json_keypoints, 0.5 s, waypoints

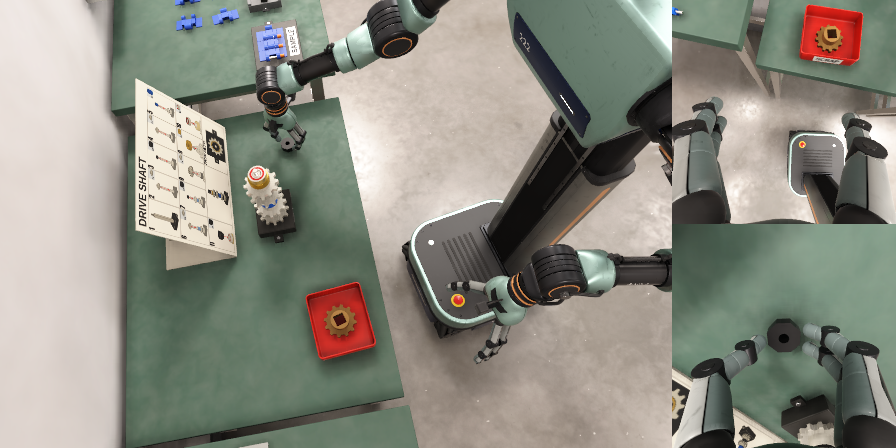R 545 -382 38, 0 0 -100, -75 66 0, 40, tips 0 -29 146, 12 29 147, -12 29 147. L 330 280 203, 50 0 -87, 0 -100 0, 126, tips 0 75 145, 12 -74 147, -12 -74 147. Base. Camera 578 391 1155, -7 -39 -92, -94 32 -7
{"right": {"points": [545.5, -382.8, 157.8, 568.1, -402.1, 37.7, 522.9, -362.2, 37.9], "thumb": [0.0, -28.7, 145.8], "index": [11.5, 28.7, 146.7], "middle": [-11.5, 28.7, 147.1]}, "left": {"points": [270.5, 279.9, 307.0, 330.2, 206.7, 203.0, 330.5, 352.8, 202.9], "thumb": [0.0, 75.1, 145.4], "index": [11.5, -74.1, 146.5], "middle": [-11.5, -74.1, 146.5]}, "base": [0.0, 0.0, 0.000]}

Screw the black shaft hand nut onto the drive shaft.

{"right": {"points": [546.0, -381.9, 143.2, 561.1, -395.2, 23.2, 531.6, -368.5, 23.1], "thumb": [0.0, -17.7, 143.1], "index": [11.5, 20.7, 145.0], "middle": [-11.5, 19.7, 145.3]}, "left": {"points": [270.4, 279.8, 307.0, 330.1, 206.6, 203.1, 330.4, 352.7, 202.9]}}
